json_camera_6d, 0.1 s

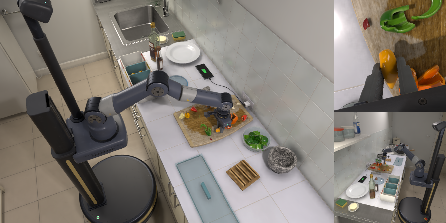R 288 94 1422, 5 64 77, -38 -70 61, 22. Base. Camera 1226, -4 -64 -77
{"arm": {"position": [0.288, 0.094, 1.422], "rotation": [-0.925, 0.319, -0.206, -0.377, -0.699, 0.608], "gripper": 0.022}, "base": [0.000, 0.000, 0.000]}

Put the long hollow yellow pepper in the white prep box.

{"arm": {"position": [0.287, 0.071, 1.394], "rotation": [-0.925, 0.318, -0.207, -0.376, -0.700, 0.607], "gripper": 0.019}, "base": [0.000, 0.000, 0.000]}
